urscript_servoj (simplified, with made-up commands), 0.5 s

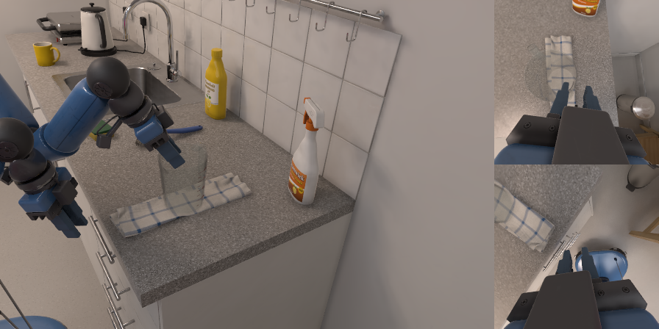R joints -35 14 116 -1 -112 34, 458 50 84, 26 17 -95, 3 -99 -17, 21. L joints -9 29 109 -24 -113 25, 616 212 187, 42 31 -85, 52 -85 -6, 30. Torso joints 709. Camera 878 -470 631, -12 84 -53, 98 19 7
right: servoj([-0.6178, 0.2478, 2.0210, -0.0124, -1.9501, 0.5998])
right: rq_move(197)
left: servoj([-0.1656, 0.5087, 1.9060, -0.4247, -1.9747, 0.4417])
left: rq_move(173)
set_torso([0.709])

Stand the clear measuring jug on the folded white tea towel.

left: servoj([-0.2359, 0.5386, 1.9448, -0.4329, -1.9623, 0.4738])
